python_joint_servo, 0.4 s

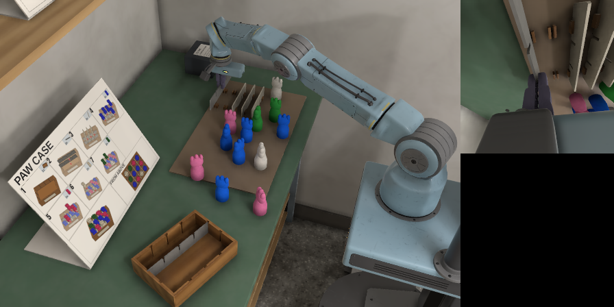R joints 21 73 -21 38 -3 85 31, 702 -318 872, 0 1 -100, -100 0 0, 2. Torso joints 542. Base. Camera 202 998 1866, 24 -69 -68, -94 -34 1
arm.servo_j([0.358, 1.282, -0.370, 0.656, -0.047, 1.479, 0.547])
arm.gripper.move(0.002)
torso.move(0.542)
base.move(0.000, 0.000, 0.000)

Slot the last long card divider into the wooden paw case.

arm.servo_j([0.254, 1.070, -0.394, 0.912, -0.048, 1.448, 0.602])
arm.gripper.move(0.000)
